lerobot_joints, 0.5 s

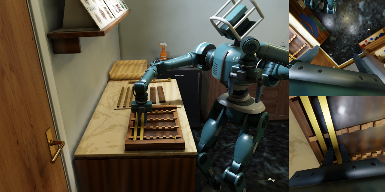R joints 81 27 -85 63 82 -87 -15, 587 -196 43, 0 0 -100, -77 64 0, 23. L joints 121 57 -94 102 -68 108 -132, 410 281 300, -1 0 -100, 0 100 0, 110. Torso joints 379. Base. Camera 1290 758 708, -56 -73 -39, -78 62 -4
{"right_j1.pos": 80.8, "right_j2.pos": 27.4, "right_j3.pos": -84.9, "right_j4.pos": 63.0, "right_j5.pos": 82.4, "right_j6.pos": -86.6, "right_j7.pos": -14.7, "right_grip.pos": 21, "left_j1.pos": 121.5, "left_j2.pos": 57.2, "left_j3.pos": -94.2, "left_j4.pos": 102.4, "left_j5.pos": -67.9, "left_j6.pos": 108.1, "left_j7.pos": -132.0, "left_grip.pos": 100, "t1.pos": 378.7, "forward.pos": 0.0, "left.pos": 0.0, "turn_left.pos": 0.0}

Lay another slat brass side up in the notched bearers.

{"right_j1.pos": 87.9, "right_j2.pos": 32.8, "right_j3.pos": -85.1, "right_j4.pos": 70.1, "right_j5.pos": 87.0, "right_j6.pos": -92.6, "right_j7.pos": -10.3, "right_grip.pos": 38, "left_j1.pos": 121.8, "left_j2.pos": 57.0, "left_j3.pos": -94.1, "left_j4.pos": 102.0, "left_j5.pos": -67.6, "left_j6.pos": 108.5, "left_j7.pos": -132.0, "left_grip.pos": 100, "t1.pos": 375.6, "forward.pos": 0.2, "left.pos": 0.1, "turn_left.pos": 0.0}
